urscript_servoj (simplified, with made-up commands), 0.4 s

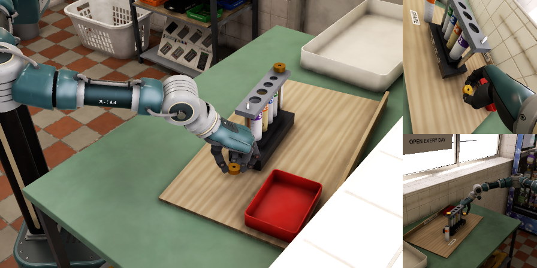R joints 64 75 -77 81 90 -41 -8, 568 -451 60, -2 -1 -100, 98 19 -2, 20, tips 15 30 124, 24 65 125, 7 65 124, -10 43 56, -22 42 51. Torso joints 695. Base. Camera 530 -1219 748, -3 79 -61, 100 -1 -5
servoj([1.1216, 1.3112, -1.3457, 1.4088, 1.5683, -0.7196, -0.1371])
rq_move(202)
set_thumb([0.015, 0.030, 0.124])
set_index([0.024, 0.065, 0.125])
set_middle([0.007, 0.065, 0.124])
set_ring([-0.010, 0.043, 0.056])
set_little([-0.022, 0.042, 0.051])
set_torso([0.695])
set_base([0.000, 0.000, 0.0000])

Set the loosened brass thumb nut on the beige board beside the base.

servoj([1.0691, 1.2852, -1.3724, 1.3830, 1.5273, -0.6336, -0.0761])
rq_move(241)
set_thumb([0.016, 0.042, 0.120])
set_index([0.023, 0.059, 0.123])
set_middle([0.006, 0.058, 0.122])
set_ring([-0.010, 0.042, 0.056])
set_little([-0.021, 0.041, 0.051])
set_base([0.000, 0.000, 0.0002])
